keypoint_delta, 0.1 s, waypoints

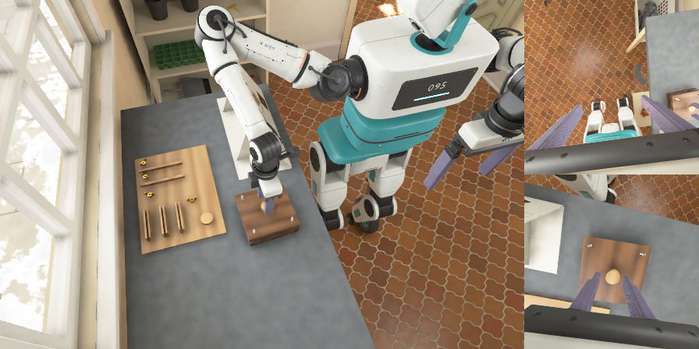R 2 856 482, -1 100 -1, 33 0 -94, 50. L 428 604 406, 0 100 0, -97 0 -26, 128. Base. Camera 1769, -1 83 56, 100 1 0

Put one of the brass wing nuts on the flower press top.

R444471512503500493497500511 L500500501501499499501500499 B500500500
